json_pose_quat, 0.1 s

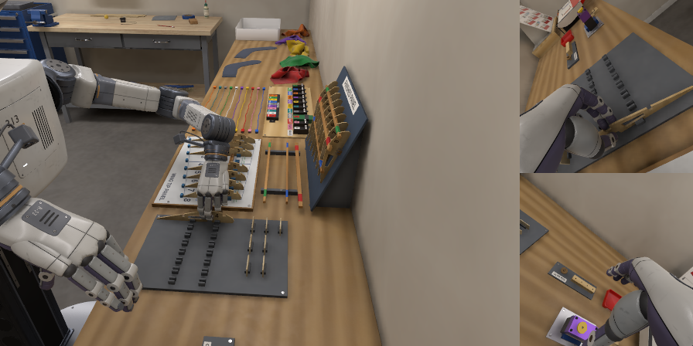R 450 -396 263, 0 -1 -100, 100 0 0, 96, tips 15 -12 123, 21 106 124, 4 106 125, -13 107 122, -28 104 102. L 506 49 31, -1 -5 -100, 0 100 -5, 10, tips 15 -35 124, 24 -60 125, 7 -59 125, -10 -40 66, -21 -39 60. Base. Camera 691 -707 646, -6 84 -54, 100 7 1
{"right": {"position": [0.450, -0.396, 0.263], "rotation": [0.004, 0.707, 0.707, -0.001], "gripper": 0.096, "thumb": [0.015, -0.012, 0.123], "index": [0.021, 0.106, 0.124], "middle": [0.004, 0.106, 0.125], "ring": [-0.013, 0.107, 0.122], "little": [-0.028, 0.104, 0.102]}, "left": {"position": [0.506, 0.049, 0.031], "rotation": [0.004, 0.001, -1.000, 0.027], "gripper": 0.010, "thumb": [0.015, -0.035, 0.124], "index": [0.024, -0.060, 0.125], "middle": [0.007, -0.059, 0.125], "ring": [-0.010, -0.040, 0.066], "little": [-0.021, -0.039, 0.060]}, "base": [0.000, 0.000, 0.000]}

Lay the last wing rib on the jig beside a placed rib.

{"right": {"position": [0.450, -0.397, 0.263]}, "left": {"rotation": [0.003, 0.001, -1.000, 0.027], "gripper": 0.008, "thumb": [0.015, -0.037, 0.124], "index": [0.024, -0.057, 0.125], "middle": [0.007, -0.057, 0.125]}}
